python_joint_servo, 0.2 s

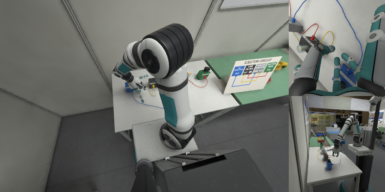R joints -29 21 118 -27 64 -22, 447 98 136, -6 -50 -86, 36 79 -49, 27, tips 0 -21 146, 113 -37 129, 13 17 147, -12 17 146, -113 -37 129. Torso joints 696. Base. Camera 8 174 776, 50 -11 -86, -21 -98 0
arm.servo_j([-0.506, 0.361, 2.051, -0.474, 1.110, -0.378])
arm.gripper.move(0.027)
arm.move_thumb(0.000, -0.021, 0.146)
arm.move_index(0.113, -0.037, 0.129)
arm.move_middle(0.013, 0.017, 0.147)
arm.move_ring(-0.012, 0.017, 0.146)
arm.move_little(-0.113, -0.037, 0.129)
torso.move(0.696)
base.move(0.000, 0.000, 0.000)

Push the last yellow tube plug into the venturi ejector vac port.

arm.servo_j([-0.455, 0.369, 2.014, -0.405, 1.146, -0.328])
arm.move_index(0.112, -0.037, 0.130)
arm.move_middle(0.013, 0.018, 0.146)
